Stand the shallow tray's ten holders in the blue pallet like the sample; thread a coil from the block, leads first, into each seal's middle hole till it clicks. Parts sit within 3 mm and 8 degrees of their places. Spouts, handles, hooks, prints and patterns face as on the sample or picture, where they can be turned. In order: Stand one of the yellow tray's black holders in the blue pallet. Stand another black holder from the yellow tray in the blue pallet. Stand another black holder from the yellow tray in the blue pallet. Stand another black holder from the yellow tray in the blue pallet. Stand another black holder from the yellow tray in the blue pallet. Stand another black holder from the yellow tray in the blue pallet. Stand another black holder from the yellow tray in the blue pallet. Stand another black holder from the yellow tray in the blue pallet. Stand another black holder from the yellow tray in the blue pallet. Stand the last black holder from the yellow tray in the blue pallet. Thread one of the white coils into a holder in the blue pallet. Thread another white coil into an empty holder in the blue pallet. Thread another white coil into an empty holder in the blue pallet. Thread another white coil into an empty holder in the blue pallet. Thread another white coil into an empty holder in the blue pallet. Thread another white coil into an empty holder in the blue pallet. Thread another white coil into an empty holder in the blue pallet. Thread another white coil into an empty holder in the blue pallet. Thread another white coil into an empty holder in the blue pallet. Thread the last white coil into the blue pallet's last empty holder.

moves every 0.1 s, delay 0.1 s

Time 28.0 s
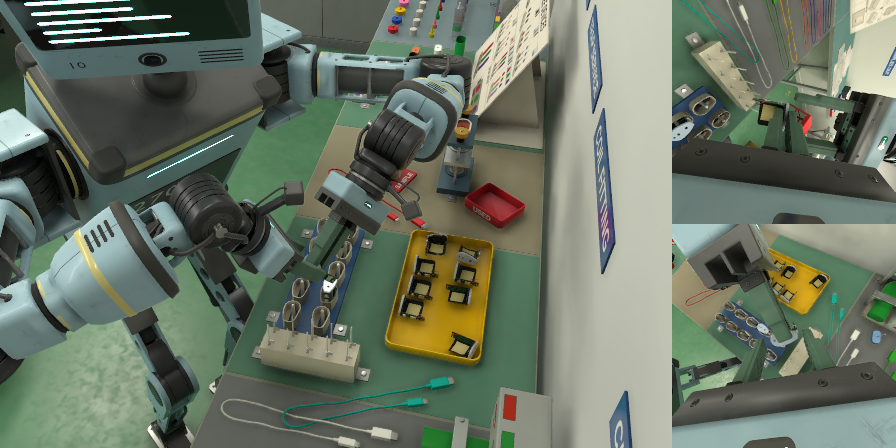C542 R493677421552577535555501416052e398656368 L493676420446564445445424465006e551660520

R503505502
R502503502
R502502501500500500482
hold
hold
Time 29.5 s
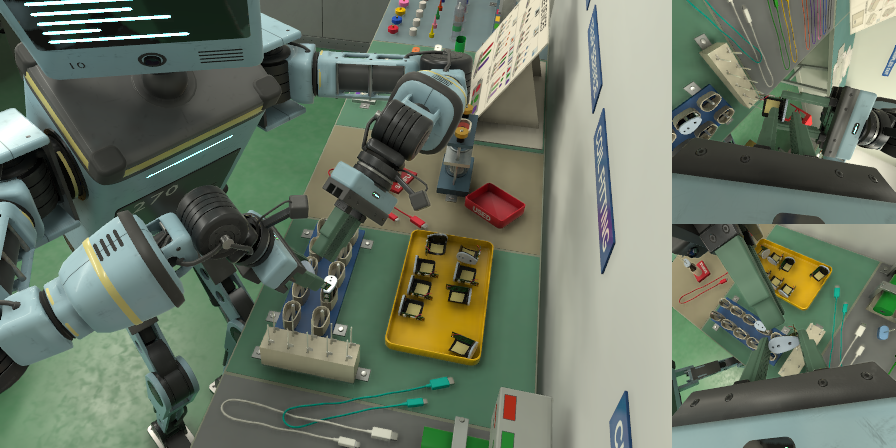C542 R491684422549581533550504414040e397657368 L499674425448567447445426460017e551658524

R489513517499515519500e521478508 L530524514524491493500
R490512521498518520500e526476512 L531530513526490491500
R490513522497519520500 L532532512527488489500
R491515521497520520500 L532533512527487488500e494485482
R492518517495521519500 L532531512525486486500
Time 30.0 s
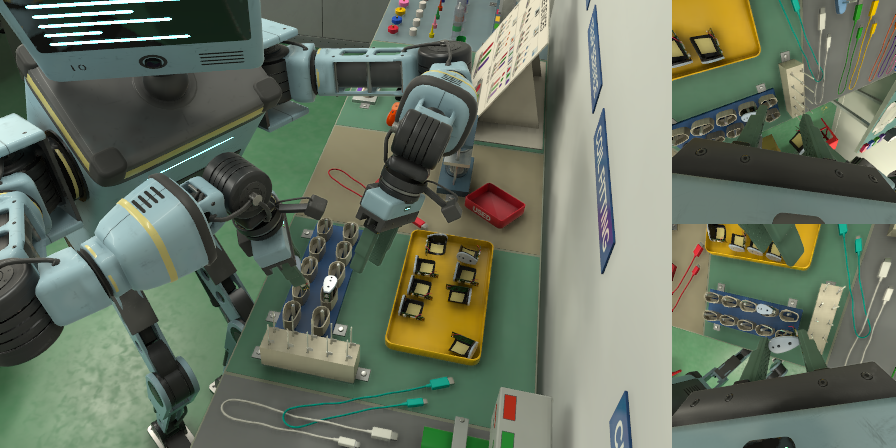C542 R485692433522597514510512401040e412646375 L518692433473595482450470419046e549651518

R492523513494521518500 L530531512524486485500
R494525508493520517500 L528532512523486484500
R495526504493518515500 L526533512521486483500
R497526503495511508500 L519531511516489486500
R499524501498504502500 L512528509510493491500
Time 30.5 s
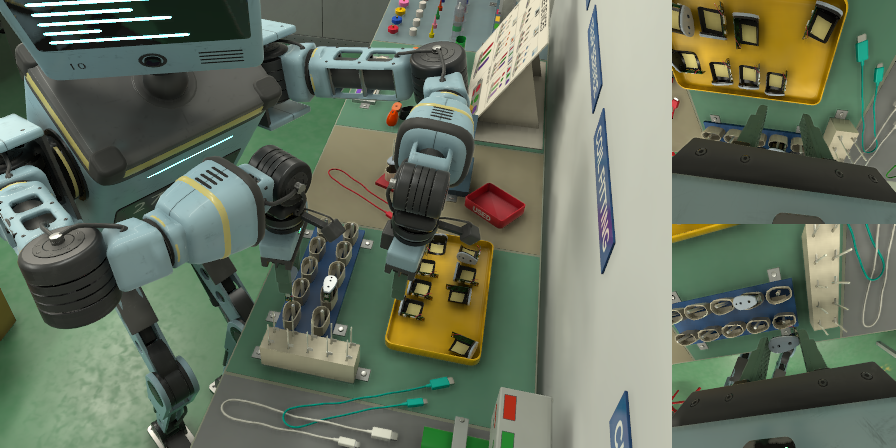C542 R482705437500600499480499402040e426644384 L530708438499599514468513406046e545649506

R500517500 L506521506504497495500
R500511500 L501514503501500498500e500502499
R500506501 L500508501
R500503500 L500504500
R500502500 L500503501
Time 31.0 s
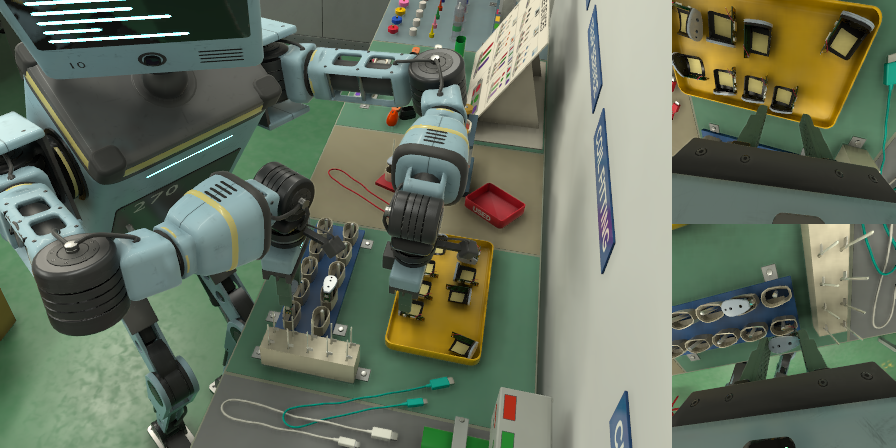C542 R482711437500600499479499402040e427647383 L532715440503598518471518406046e545651505

hold
hold
R500500500
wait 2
L499499500499493499470
L499499501498485498500
L499498502497478497500
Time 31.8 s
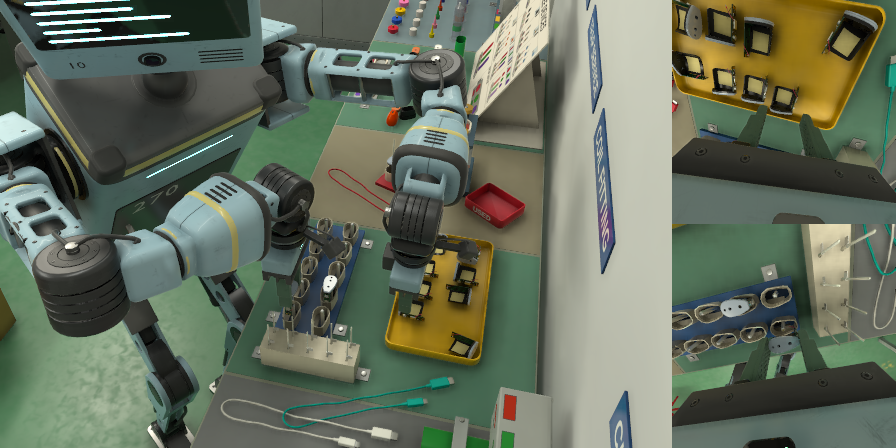C542 R482711437500600499479499402040e427647383 L532715440502598518478518404037e546651506

L499498502496473497500
L499498502496470497500
L499498502496470497500e502494509
L499498502497470498500
L500499502497470498500
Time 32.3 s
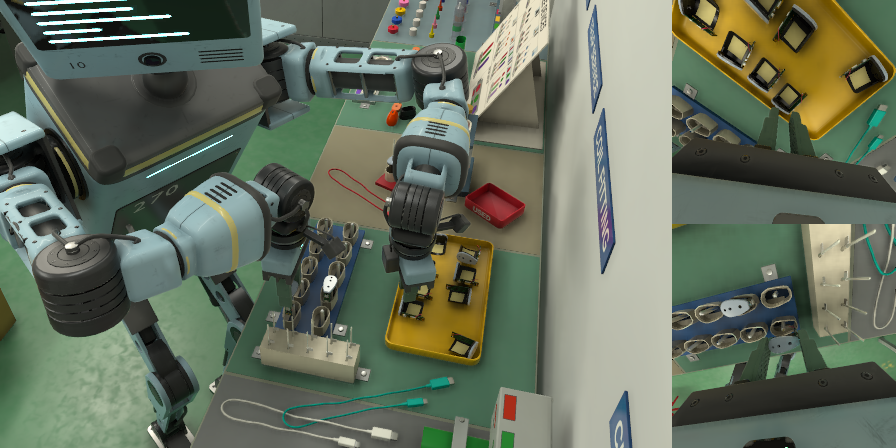C542 R482711437500600499479499402040e427647383 L531714442500599511537510407016e547649510

L499499502497470499500
L499498502497470499500
L499498502497470499500
L499498502497470499500e501494508
L499498502497471500500
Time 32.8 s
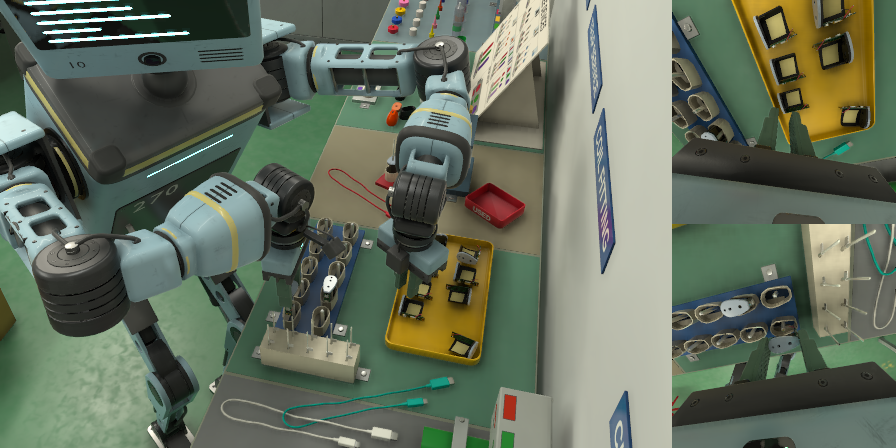C542 R482711437500600499479499402040e427647383 L531713443498600506578505437016e548648515

L499498502497473500500
L500499502498479500500
L500499501499487500500
L500499501500494500500
hold
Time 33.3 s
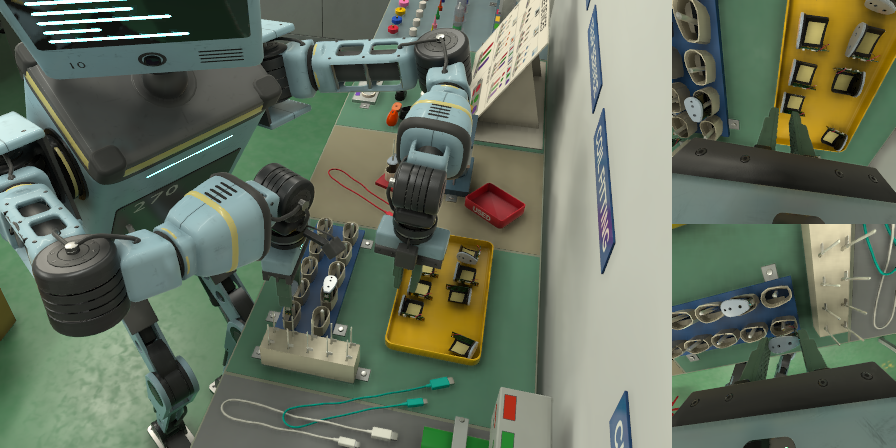C542 R482711437500600499479499402040e427647383 L531712444497600501596503472016e548647518

hold
hold
R500505500500501501500 L500508500500499501500
R500510500 L500516500
R500513500e502503501 L500519501
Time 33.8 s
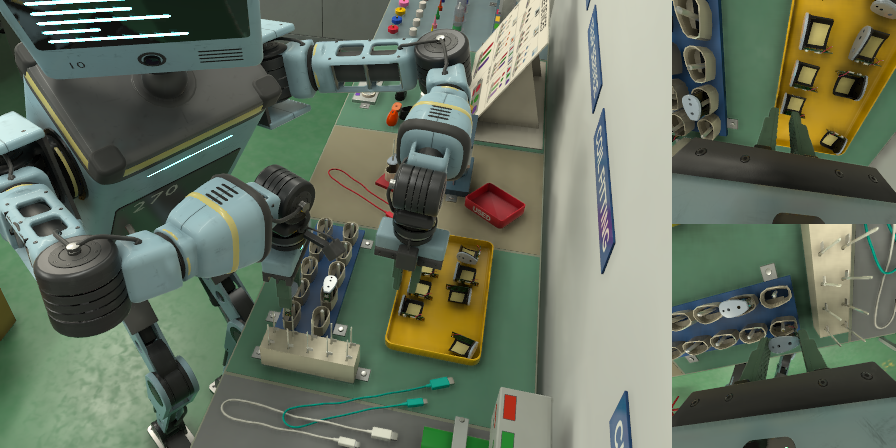C542 R482713437499600499478499402040e427649383 L531716444496600501596504473016e549649518

R500513500 L499516500
R499511500499500500500 L499512500
R499509500 L500508500
R499507499 L500506500
R500505499500500500510 L500504500500500500484e499497498
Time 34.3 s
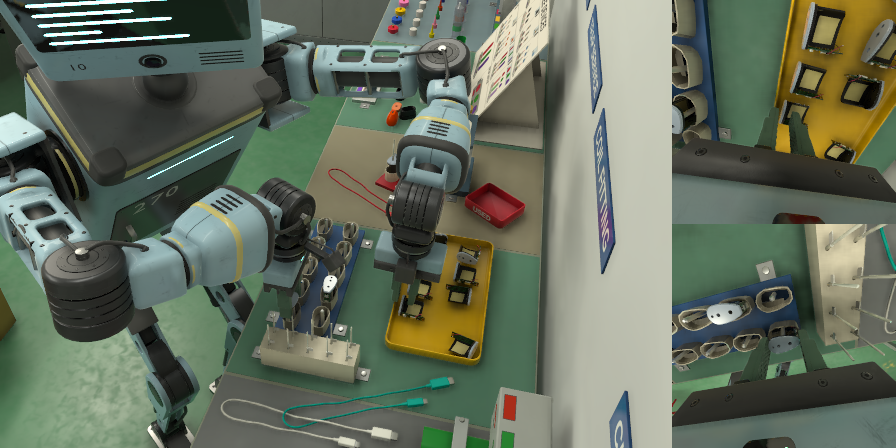C542 R482719437499600498478498402040e428650383 L530722444496600501596504473016e549653517

R500502499500500500505 L499502500e499496498
hold
hold
hold
R500500500
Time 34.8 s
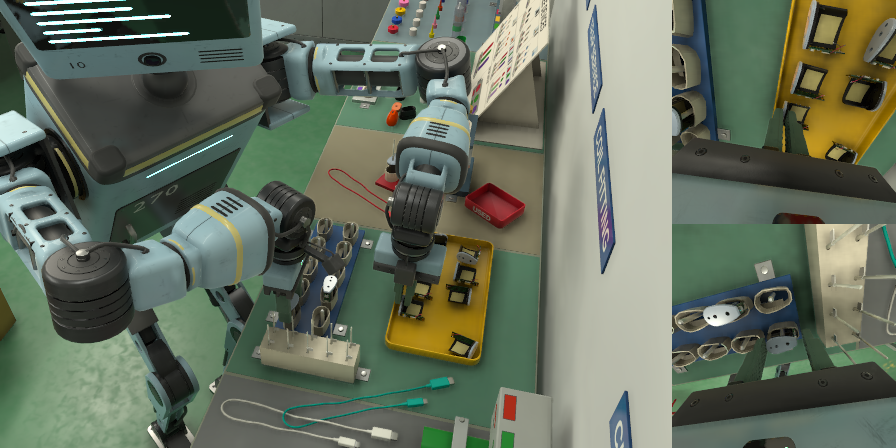C542 R482719437499600498478498402045e428650383 L530722444496600501596504473006e549652517

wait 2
R500499500 L500499500
R500492500 L501492500
R500483500501499500500 L501482499500498501500
R501473500503494495500 L498470497496493504500
R503464499505488490507 L494461494492487509500
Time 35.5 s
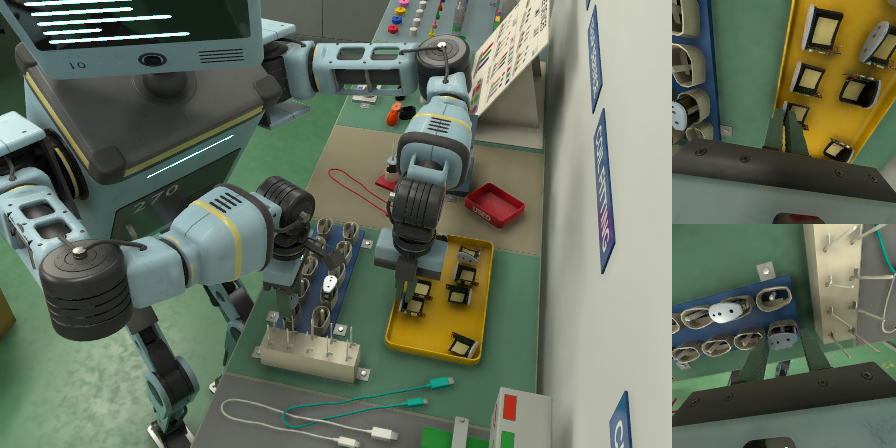C542 R482714437500600500480500402045e425648382 L530717443494600500597505475006e549649519

R503460497507483486500 L486459490489482513500
R503460493507480483500 L479461486488478516500
R503461488506479481500e462498481 L472466483489477519500
R504462484505479480500 L468470481490478520500e501499510
R504462480504480479500 L466472481491480521500e500498505
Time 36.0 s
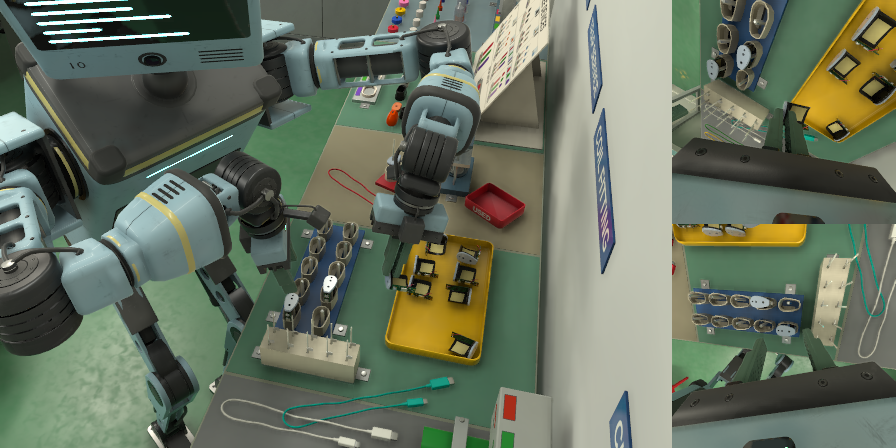C542 R484693433528595516517512402052e407646373 L519696437472592474594532509006e550647527

R504464478502481479500 L465472480492481523500
R504465478501482478500 L465472480493481524500
R504468479500484480500 L467473481494482524500
R506476482500490487500 L471476484496486521500
R509485487500495494500 L476480488497490516500
